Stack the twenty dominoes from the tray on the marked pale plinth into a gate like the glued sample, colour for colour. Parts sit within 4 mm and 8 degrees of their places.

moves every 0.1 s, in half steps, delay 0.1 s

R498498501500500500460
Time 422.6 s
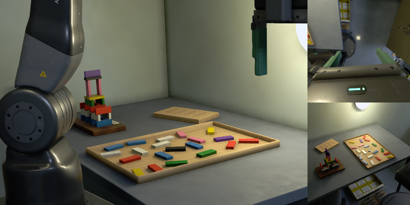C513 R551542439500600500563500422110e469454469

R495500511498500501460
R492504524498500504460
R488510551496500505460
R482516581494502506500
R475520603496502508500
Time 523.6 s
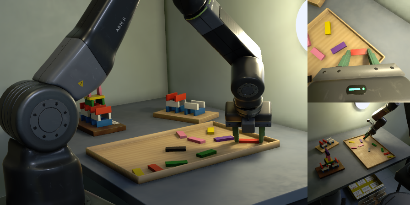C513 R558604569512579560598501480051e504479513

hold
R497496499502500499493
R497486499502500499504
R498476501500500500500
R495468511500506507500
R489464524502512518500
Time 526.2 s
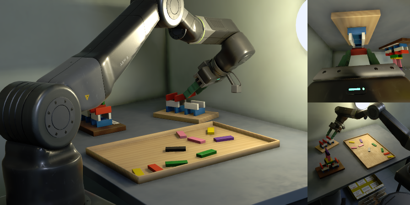C513 R526587649442563551436503424051e502515553

R499502498
hold
hold
R501498497
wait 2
R501498497
hold
R499498496
hold
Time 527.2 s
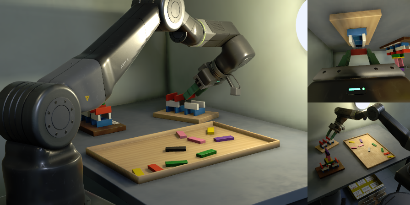C513 R526589650441562552434500425051e502517554

hold
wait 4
R500502500
R500506500501502502500
R500508500
R501508497
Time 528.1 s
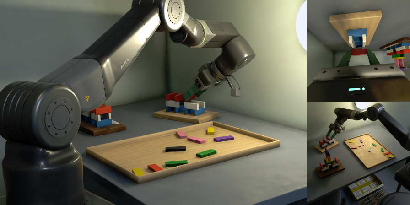C513 R526590650441562552434500425051e502517554

hold
R499502496
hold
hold
R499498498500500500510
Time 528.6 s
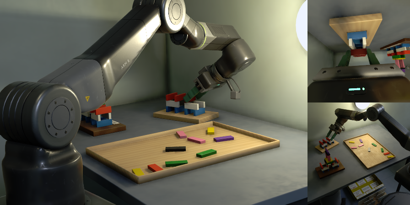C513 R526591650441561552434500425051e503518554

R499498498500500500509
hold
hold
R499494498
R501478497
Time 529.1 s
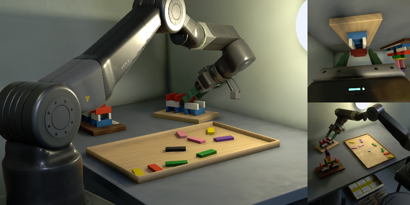C513 R526591650441561552434500425060e502518554

R497462492502498499500
R491460468502492496500
R484468436503484493500
R475480404504476492500
R468488382507470493500
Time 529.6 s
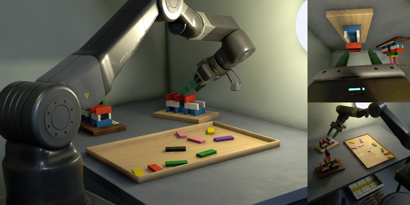C513 R525584643439562550438503421060e501509550

R466494372507468493500
R465498367506466491500
R463502368507466493500
R463504368509466492500
R466504369509464492500
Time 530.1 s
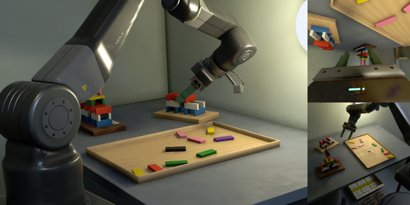C513 R516583609432564536464513408060e498491537

R466504369508464494500
R464508370509466496500
R463510368509466496500
R464510370509464496500
R464512370509464496500
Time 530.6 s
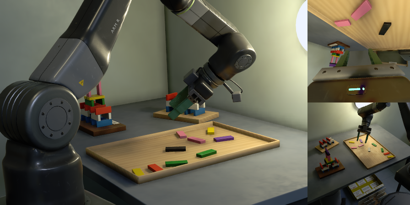C513 R508585577427565521492523403060e496479525

R464514370511466498500
R467516371511466498500
R469520377511466498500
R470522386511468498500
R475526408507474500500
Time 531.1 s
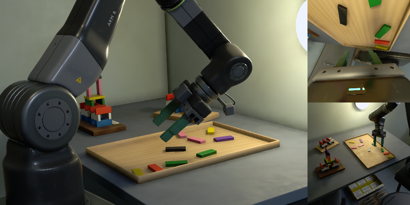C513 R499588542425565505523533408060e495473515

R480526434504482499500
R490522463502490499500
R496514486
R499508498500498500500
hold
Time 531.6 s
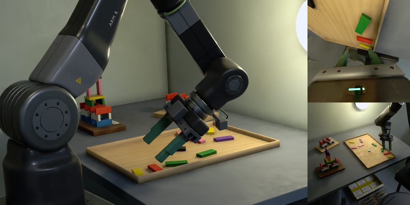C513 R494595524425566496538538415060e497474513

R499498498
hold
hold
hold
R498500501
hold
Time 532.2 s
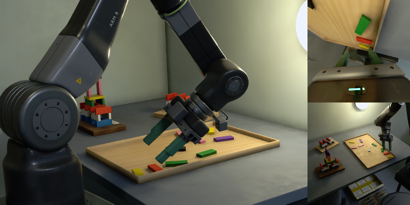C513 R494595524425566495538538416060e497474514

hold
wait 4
R497508499
R496516498
R496516498
R499514498
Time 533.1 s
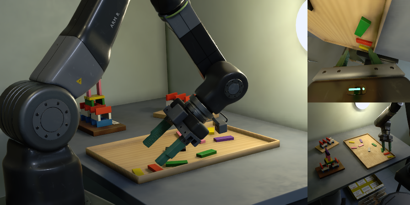C513 R494597524425566495538538416060e498475515

R499508498
R497504499
R497500502
R496500508
R493498512
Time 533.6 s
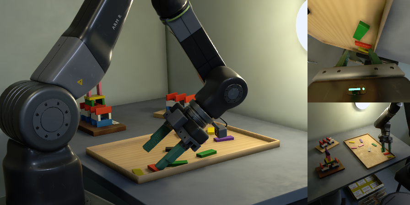C513 R494599524425566495538538416060e500476516

R491500515
R493500512
R494498506
R497492502500500500500
R499484498497500499500
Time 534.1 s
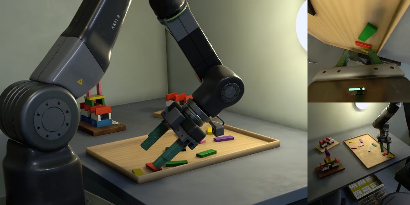C513 R493599527425566495538538416060e498476517

R501488497493500497500
R503496498486500493500
R505504497472500487500
R507506496463500484500
R507508496466500484500
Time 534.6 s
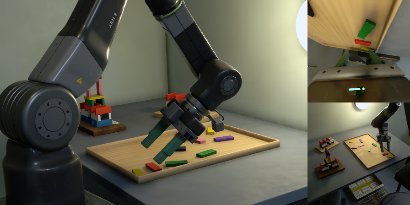C513 R493598527428569487540525412060e495475518

R506510494472500487500
R503508493482500490500
R501506497491500497500
R499502498497500499500
hold
